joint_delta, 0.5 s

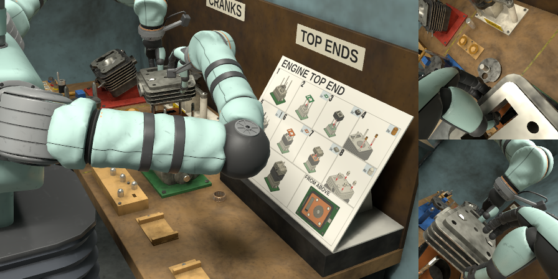R joints 78 40 -53 106 105 -49 3, 444 93 1076, 4 45 -89, 8 89 45, 53, tips 13 6 105, 20 72 106, 5 72 105. L joints 116 76 -102 116 -109 98 -67, 454 230 1028, -1 -45 -89, -11 -89 45, 10, tips 11 -30 102, 20 -52 104, 6 -52 104. Torso joints 238. Base. Camera -16 -945 1477, 42 80 -44, 89 -46 2

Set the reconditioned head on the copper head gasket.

R514477452565259523757501t500500500i500500500m500500500 L498508506497513496491490t505480493i498514495m499517491 B500500500
